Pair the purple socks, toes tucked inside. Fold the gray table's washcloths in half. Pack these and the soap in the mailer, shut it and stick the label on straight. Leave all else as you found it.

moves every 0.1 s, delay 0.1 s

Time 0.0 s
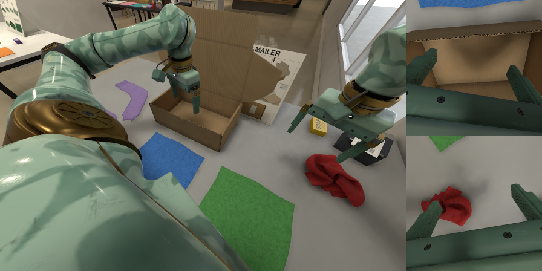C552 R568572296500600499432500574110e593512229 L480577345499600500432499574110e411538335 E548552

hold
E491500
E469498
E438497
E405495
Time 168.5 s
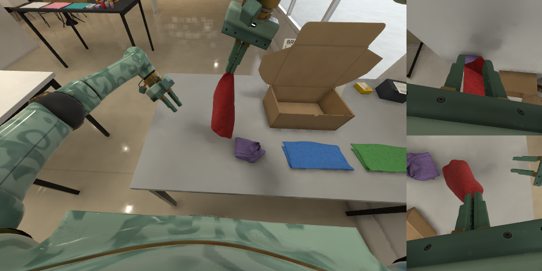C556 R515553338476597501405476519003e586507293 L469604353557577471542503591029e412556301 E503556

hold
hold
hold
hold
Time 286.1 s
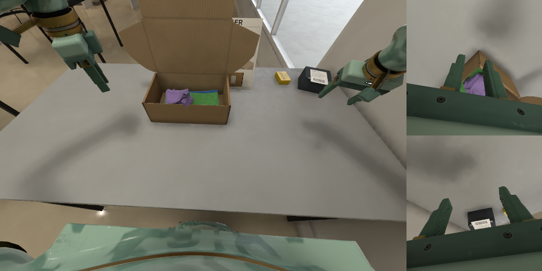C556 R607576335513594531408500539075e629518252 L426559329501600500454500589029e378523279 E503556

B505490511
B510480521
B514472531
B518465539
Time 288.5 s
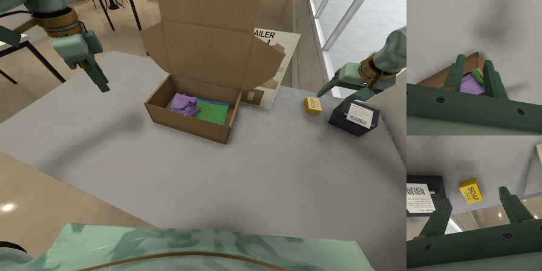C556 R611581342513594533407500536075e627519256 L426559329501600500454500589029e378523279 E503556

R517522524502497499500
R517524524501497500500
R517527523
R516529522
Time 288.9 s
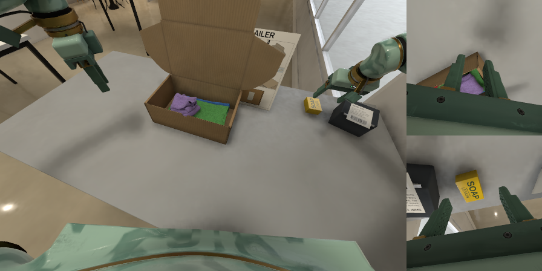C556 R619591352512593535405500532075e624524263 L426559329501600500454500589029e378523279 E503556

R513529520
R510529517
R507528514
R504526511
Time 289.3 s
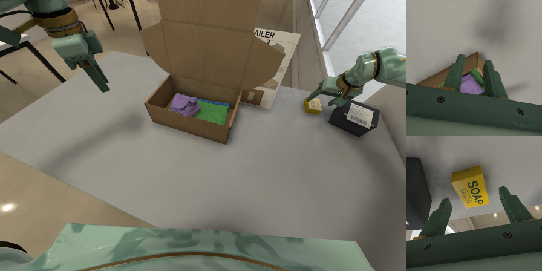C556 R624604361511593535405500531075e618531273 L426559329500600500454500589029e378523279 E503556

R502522507
R502516505
R501508502
R500502500
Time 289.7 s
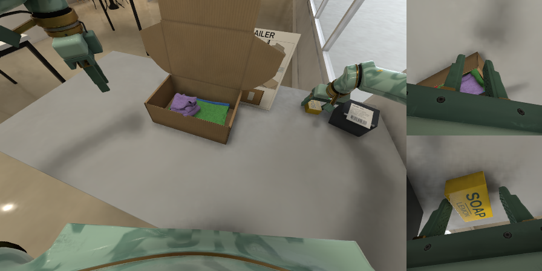C556 R626614365511593535405500531075e613538278 L426559329501600500454500589029e378523279 E503556

hold
hold
R500499500501500500497
R500499501
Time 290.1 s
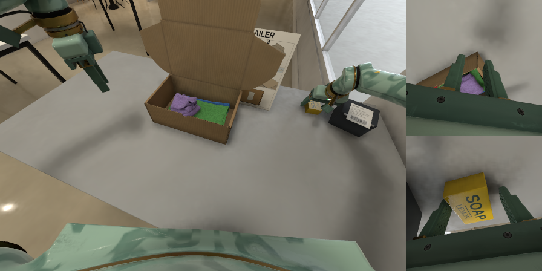C556 R626614365512593535405500531075e613539278 L426559329501600500454500589029e378523279 E503556

R500499500500500500497
hold
R500500500500500500497
hold
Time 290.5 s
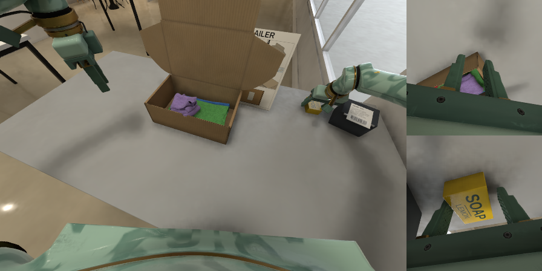C556 R626614366512593536405500531066e613539278 L426559329501600500454500589029e378523279 E503556

R500499500501500500497
hold
R500499499500501500497
hold
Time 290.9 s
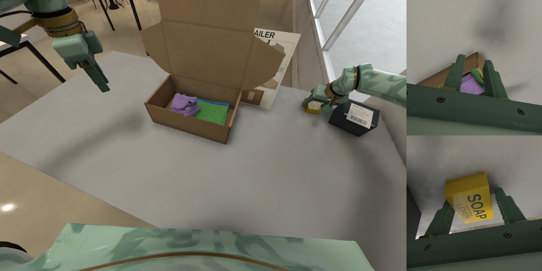C556 R626614366512592536405500531060e613539278 L426559329501600500454500589029e378523279 E503556

R500499500500500500497
hold
R500500499500500500497
hold
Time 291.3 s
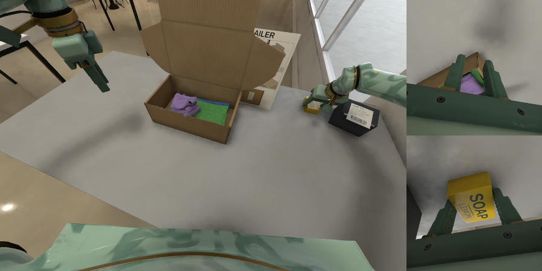C556 R626614366512593536405500532055e613539278 L426559329501600500454500589029e378523279 E503556

R500500499500500500497
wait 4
R500499499
R498492497
R497484494
R496479491
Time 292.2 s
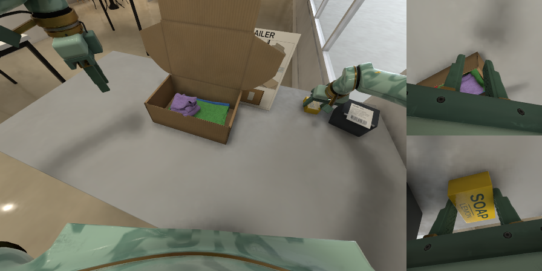C556 R625613365512593536405500532055e613538277 L426559329501600500454500589029e378523279 E503556

R495476490499499499500
R493475489
R491474487500500500500
R489472484500501501500
